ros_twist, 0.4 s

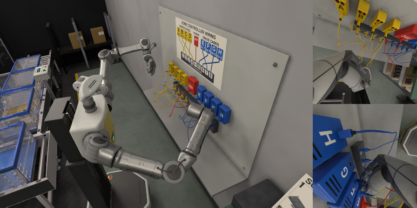R 718 27 1066, 49 87 -9, -6 -6 -100, 10, tips 15 32 134, 16 69 135, 7 47 80, -11 44 71. L 437 401 1171, -25 -89 -38, -38 -27 88, 10, tips 15 -32 134, 16 -69 135, 7 -47 80, -11 -43 71. Base. Camera 365 -898 1856, 5 80 -60, 99 -14 -10

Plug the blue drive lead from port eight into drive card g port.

right_twist: {linear: {x: -0.008, y: -0.023, z: 0.003}, angular: {x: 0.00, y: 0.00, z: 0.00}}
right_gripper: {position: 0.010}
right_thumb: {thumb_x: 0.000, thumb_y: 0.000, thumb_z: 0.000}
right_index: {index_x: 0.000, index_y: 0.000, index_z: 0.000}
right_middle: {middle_x: 0.000, middle_y: 0.000, middle_z: 0.000}
right_ring: {ring_x: 0.000, ring_y: 0.000, ring_z: 0.000}
left_twist: {linear: {x: 0.000, y: 0.000, z: 0.000}, angular: {x: 0.00, y: 0.00, z: 0.00}}
left_gripper: {position: 0.011}
left_thumb: {thumb_x: 0.000, thumb_y: 0.000, thumb_z: 0.000}
left_index: {index_x: 0.000, index_y: 0.000, index_z: 0.000}
left_middle: {middle_x: 0.000, middle_y: 0.000, middle_z: 0.000}
left_ring: {ring_x: 0.000, ring_y: 0.000, ring_z: 0.000}
cmd_vel: {linear: {x: 0.000, y: 0.000}, angular: {z: 0.000}}
